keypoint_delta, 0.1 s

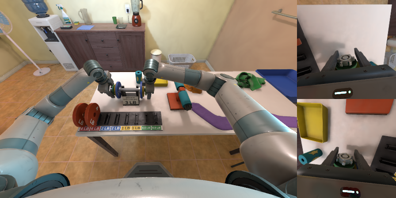R 3 522 488, -4 96 28, 1 28 -96, 65. L -253 519 497, 3 94 34, -1 -34 94, 65. Base. Camera 578, 0 77 64, 100 0 0

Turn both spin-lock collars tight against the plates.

R497525518500501494500498502 L502529500499499497500498506 B500500500
